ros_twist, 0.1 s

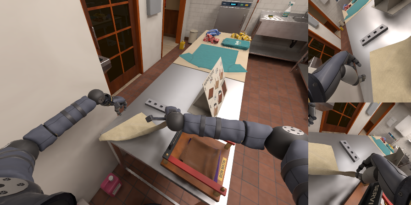R 551 48 138, 17 3 -99, 97 17 17, 0, tips 16 41 124, 17 55 125, 7 45 63, -10 43 56, -22 41 51. L 575 332 106, -1 -4 -100, -97 26 0, 16, tips 15 -25 125, 15 -69 125, 6 -43 74, -10 -40 66, -21 -39 59. Base. Head 14 45. Camera 129 20 689, 69 17 -71, 24 -97 0

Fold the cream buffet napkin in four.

right_twist: {linear: {x: 0.000, y: 0.000, z: 0.000}, angular: {x: 0.00, y: 0.00, z: 0.00}}
right_gripper: {position: 0.000}
right_thumb: {thumb_x: 0.000, thumb_y: 0.000, thumb_z: 0.000}
right_index: {index_x: 0.000, index_y: 0.000, index_z: 0.000}
right_middle: {middle_x: 0.000, middle_y: 0.000, middle_z: 0.000}
right_ring: {ring_x: 0.000, ring_y: 0.000, ring_z: 0.000}
right_little: {little_x: 0.000, little_y: 0.000, little_z: 0.000}
left_twist: {linear: {x: 0.127, y: -0.110, z: -0.030}, angular: {x: 0.08, y: 0.01, z: -0.54}}
left_gripper: {position: 0.016}
left_thumb: {thumb_x: 0.000, thumb_y: 0.000, thumb_z: 0.000}
left_index: {index_x: 0.000, index_y: 0.000, index_z: 0.000}
left_middle: {middle_x: 0.000, middle_y: 0.000, middle_z: 0.000}
left_ring: {ring_x: 0.000, ring_y: 0.000, ring_z: 0.000}
left_little: {little_x: 0.000, little_y: 0.000, little_z: 0.000}
cmd_vel: {linear: {x: 0.000, y: 0.000}, angular: {z: 0.00}}
head: {pan: 0.00, tilt: 0.00}
